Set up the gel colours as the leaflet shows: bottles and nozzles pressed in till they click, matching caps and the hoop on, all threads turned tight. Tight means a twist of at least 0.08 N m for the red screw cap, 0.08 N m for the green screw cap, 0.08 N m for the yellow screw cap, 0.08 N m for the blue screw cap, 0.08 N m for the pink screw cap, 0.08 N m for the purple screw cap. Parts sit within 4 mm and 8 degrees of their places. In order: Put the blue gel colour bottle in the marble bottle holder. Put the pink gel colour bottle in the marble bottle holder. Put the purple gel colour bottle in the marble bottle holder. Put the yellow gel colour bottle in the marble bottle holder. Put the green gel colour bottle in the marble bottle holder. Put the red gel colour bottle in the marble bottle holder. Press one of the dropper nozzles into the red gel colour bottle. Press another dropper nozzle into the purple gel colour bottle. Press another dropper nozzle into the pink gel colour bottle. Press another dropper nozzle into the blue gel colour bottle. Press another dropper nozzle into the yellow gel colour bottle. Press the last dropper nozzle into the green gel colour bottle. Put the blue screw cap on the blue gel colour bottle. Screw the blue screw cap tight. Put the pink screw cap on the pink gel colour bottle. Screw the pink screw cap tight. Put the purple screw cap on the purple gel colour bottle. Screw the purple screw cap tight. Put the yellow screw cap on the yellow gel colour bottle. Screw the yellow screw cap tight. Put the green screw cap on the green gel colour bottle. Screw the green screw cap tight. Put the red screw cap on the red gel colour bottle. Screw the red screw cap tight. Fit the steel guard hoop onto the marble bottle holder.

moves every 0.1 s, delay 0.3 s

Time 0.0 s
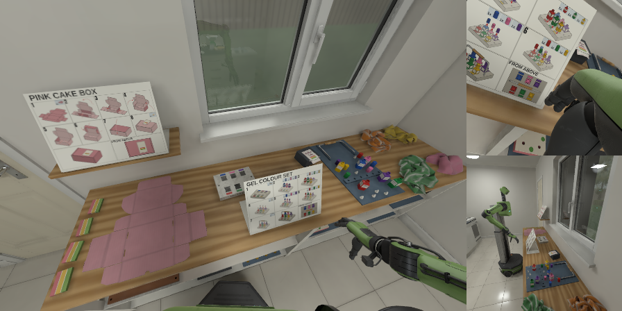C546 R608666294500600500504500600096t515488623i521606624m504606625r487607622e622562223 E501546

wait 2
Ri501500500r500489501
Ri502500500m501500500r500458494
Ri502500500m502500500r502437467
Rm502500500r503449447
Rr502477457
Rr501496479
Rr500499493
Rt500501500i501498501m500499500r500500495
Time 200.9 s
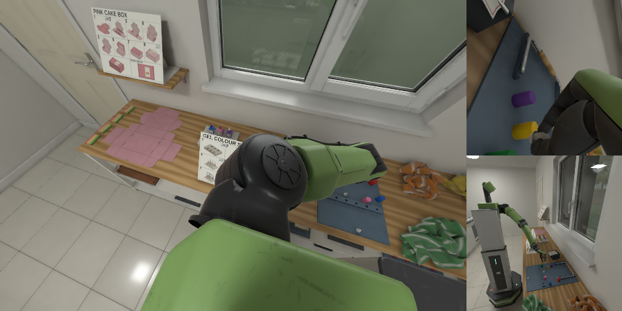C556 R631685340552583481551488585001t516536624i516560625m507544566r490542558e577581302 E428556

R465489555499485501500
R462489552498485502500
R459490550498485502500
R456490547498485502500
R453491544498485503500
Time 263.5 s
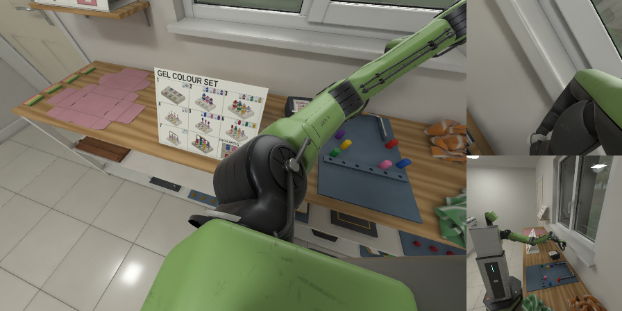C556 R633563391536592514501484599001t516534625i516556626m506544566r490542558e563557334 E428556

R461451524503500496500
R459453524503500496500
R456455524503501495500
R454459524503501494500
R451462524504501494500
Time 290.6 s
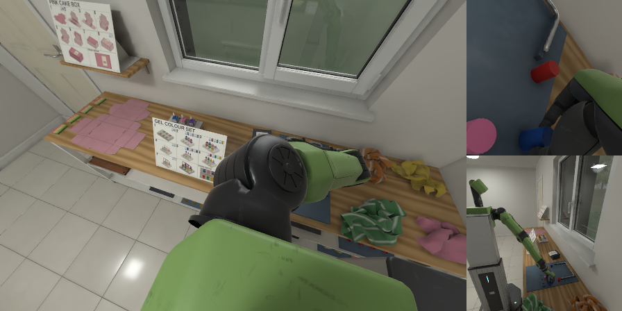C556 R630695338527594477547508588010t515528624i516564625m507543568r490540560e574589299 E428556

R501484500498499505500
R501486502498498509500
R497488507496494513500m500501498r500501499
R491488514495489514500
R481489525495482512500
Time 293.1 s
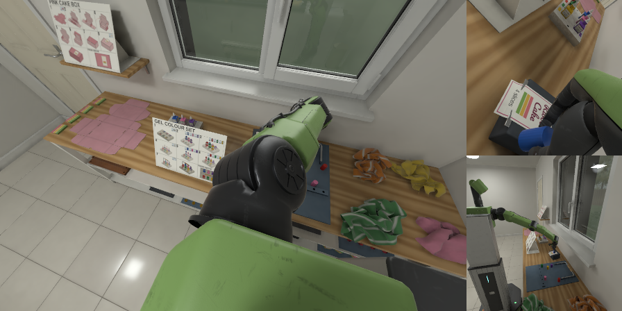C556 R557664404514597522403509521011t515528624i516564625m507545563r490543556e553573337 E428556

R495498501
hold
hold
hold
B503500500
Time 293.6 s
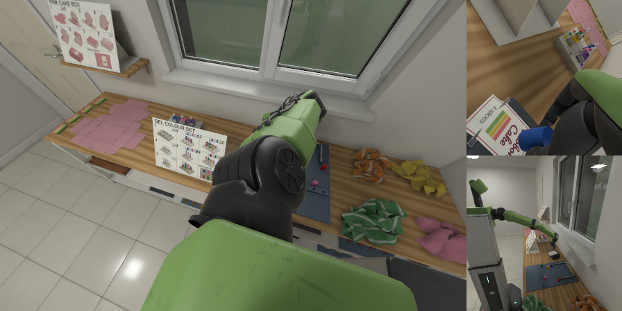C556 R550661408509595529401508507011t515528624i516564625m507545563r490543556e551572339 E428556

B510500500
B517500500
B524500500
B531500500
B538500500
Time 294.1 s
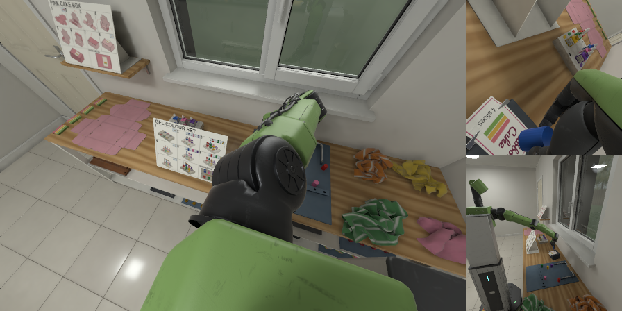C556 R549661408509595529401507507011t515528624i516564625m507545563r490543556e550572340 E428556

B544500500
B550500500
Rt503512497i501490497 B556500500
B561500499
B565500499
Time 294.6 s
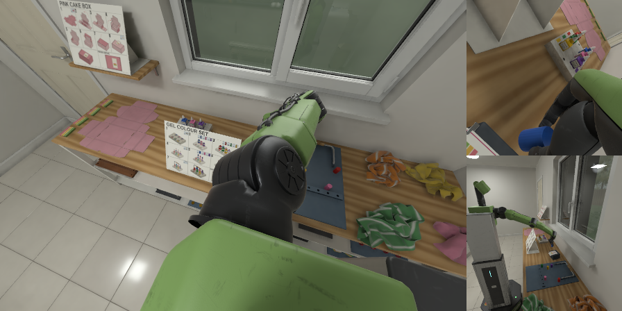C556 R550661408509595529401507507011t515528624i516564625m507545563r490543556e550572339 E428556

B568500500
B571500500
B573500500
B575500500
B576500500
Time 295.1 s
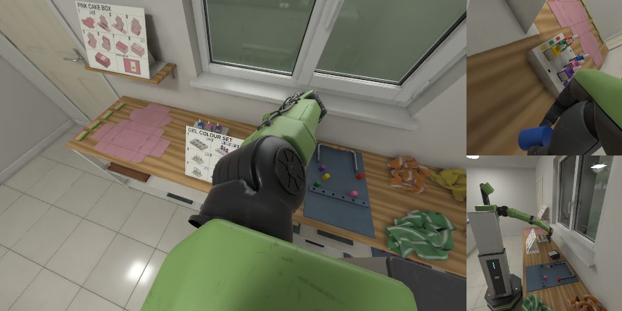C556 R550661408509595529401507507011t517528624i515564625m507545563r490543556e551572339 E428556

B577500500
Rt500512496 B576500500
B575500500
B573500499
B571500499
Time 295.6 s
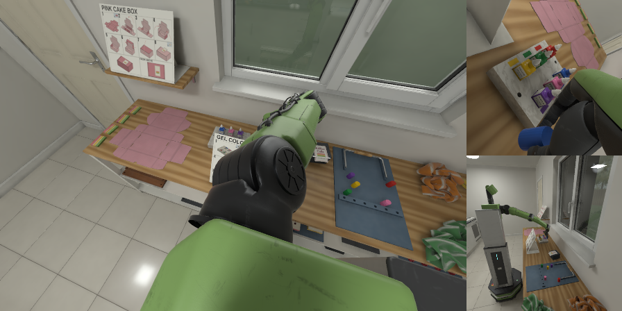C556 R550661408509595529401508507011t517528624i515564625m507545563r490543556e551572339 E428556

B567500500
B563500500
B559500500
B554500500
B549500500
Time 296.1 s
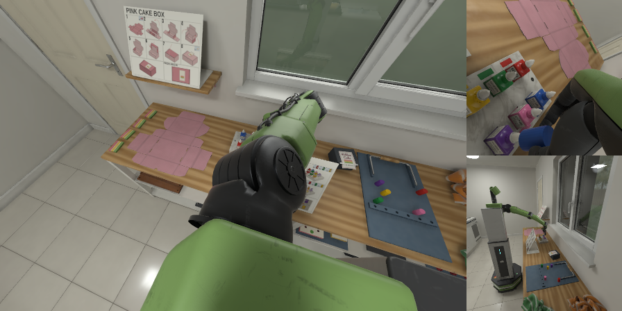C556 R550661407509595529401508507010t516529624i515564625m507545563r490543556e551572339 E428556

B542500500
B536500500
B529500500
B523500500
B515500500
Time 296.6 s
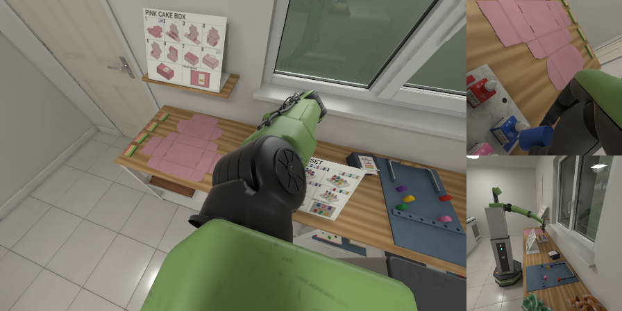C556 R550661407510595529401508507010t516529624i515564625m507545563r490543556e552572339 E428556

B508500500
hold
hold
hold
Rt500511498i502488497
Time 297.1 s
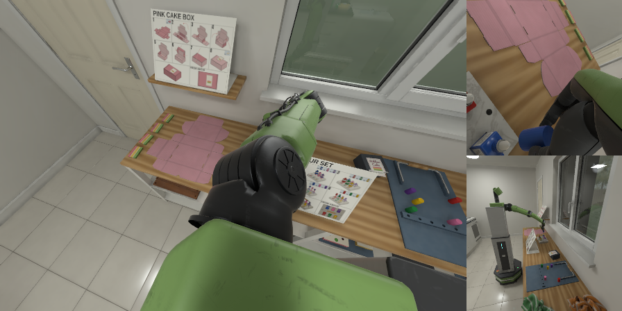C556 R550661407509595529401508507010t516529624i515564625m507545563r490543556e551572339 E428556

hold
hold
hold
R500501499
R501508499501504501500
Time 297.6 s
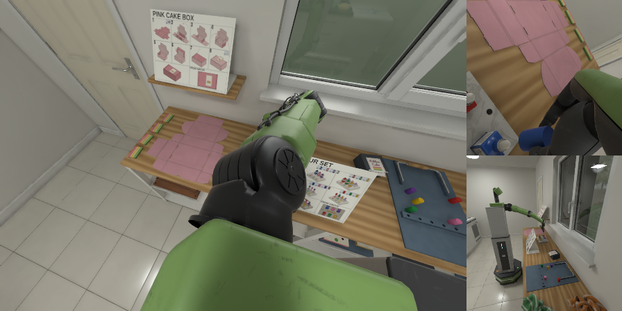C556 R550661408509595529401508507011t515528624i515564625m507544563r490543556e551572339 E428556

R502515499502508501500
R502518499502510501500
R501515500502509500500
R500509500
hold
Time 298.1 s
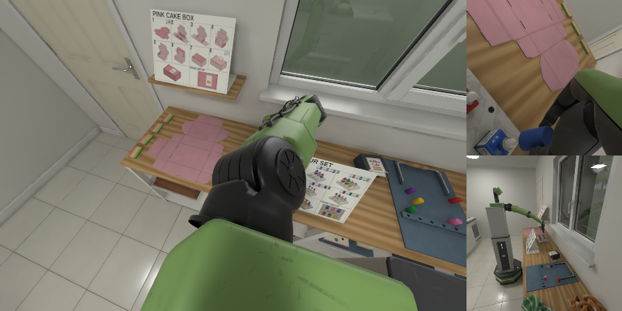C556 R551666407511595530401506516011t515528624i515564625m507544563r490543556e552575337 E428556

hold
hold
R500503500500503501500t503517495i503484495
R500507500500506501500t503519494i503482494
R500511499500508501500t503520494i502481494
R499511499501507500500t503519494
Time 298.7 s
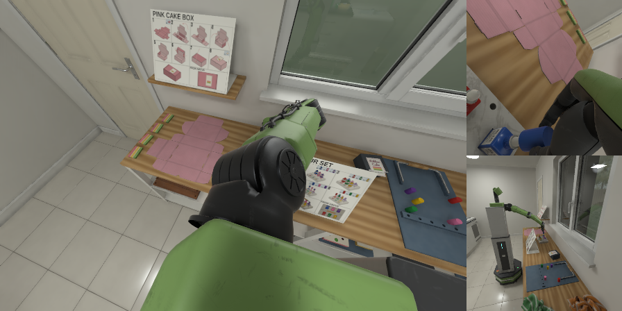C556 R551668407513594531402506521011t515528624i515564625m507544563r490543556e552577336 E428556

R499511500502506500500i503481494
R499510500502506500500
R500510499501506499500
R500508499501505499500
R500506500501504500500
